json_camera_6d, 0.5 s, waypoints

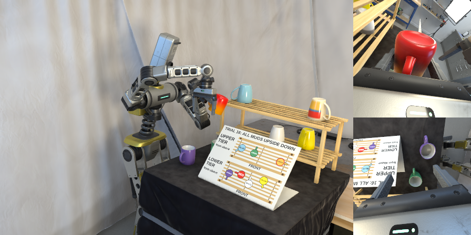R 138 -33 1775, -5 97 22, -82 -16 56, 100. L 224 -72 1876, 60 57 -56, -63 -9 -77, 77. Base. Camera 784, 3 -96 -29
{"right": {"position": [0.138, -0.033, 1.775], "rotation": [-0.577, 0.151, -0.803, -0.815, -0.165, 0.555], "gripper": 0.100}, "left": {"position": [0.224, -0.072, 1.876], "rotation": [0.492, -0.816, -0.304, -0.633, -0.095, -0.768], "gripper": 0.077}, "base": [0.000, 0.000, 0.000]}

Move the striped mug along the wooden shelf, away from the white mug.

{"right": {"position": [0.137, -0.033, 1.775], "rotation": [-0.577, 0.153, -0.802, -0.815, -0.163, 0.556], "gripper": 0.100}, "left": {"position": [0.223, -0.072, 1.875], "rotation": [0.490, -0.817, -0.304, -0.633, -0.094, -0.769], "gripper": 0.054}, "base": [0.000, 0.000, 0.109]}
